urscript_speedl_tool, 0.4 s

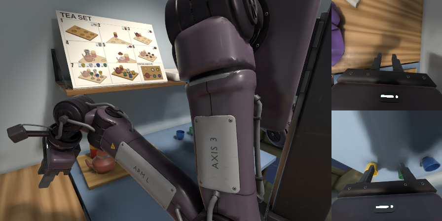R 281 425 965, -4 92 38, -99 0 -12, 73. L -289 312 383, -51 86 7, -50 -36 79, 30. Base. Camera 502, 1 31 95, 100 -5 0

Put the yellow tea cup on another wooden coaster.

speedl(in_tool([-0.065, -0.131, 0.069, 0.11, -0.09, 0.23]), a=5) # right
rq_move(86) # right
speedl(in_tool([-0.001, 0.000, 0.000, 0.00, 0.00, 0.00]), a=5) # left
rq_move(187) # left
set_base([0.000, 0.000, 0.000])
